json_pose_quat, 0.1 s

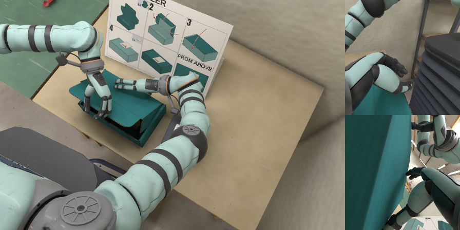R 424 -64 106, -6 61 -79, -34 73 59, 81, tips 11 -23 95, 19 102 96, 3 103 97. L 272 -33 235, -74 9 -67, 13 99 -1, 19, tips 13 -25 104, 18 -56 105, 4 -58 105. Camera 105 -354 1050, 30 13 -95, 42 -91 1
{"right": {"position": [0.424, -0.064, 0.106], "rotation": [0.026, -0.174, 0.931, 0.321], "gripper": 0.081, "thumb": [0.011, -0.023, 0.095], "index": [0.019, 0.102, 0.096], "middle": [0.003, 0.103, 0.097]}, "left": {"position": [0.272, -0.033, 0.235], "rotation": [0.408, -0.062, -0.911, -0.023], "gripper": 0.019, "thumb": [0.013, -0.025, 0.104], "index": [0.018, -0.056, 0.105], "middle": [0.004, -0.058, 0.105]}}

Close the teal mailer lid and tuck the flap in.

{"right": {"position": [0.423, -0.063, 0.106], "rotation": [0.028, -0.179, 0.931, 0.317], "thumb": [0.013, -0.023, 0.095], "index": [0.018, 0.102, 0.096], "middle": [0.003, 0.102, 0.098]}, "left": {"position": [0.260, -0.031, 0.213], "rotation": [0.395, -0.060, -0.916, -0.027], "gripper": 0.021, "thumb": [0.013, -0.021, 0.104], "index": [0.018, -0.058, 0.105], "middle": [0.003, -0.058, 0.105]}}
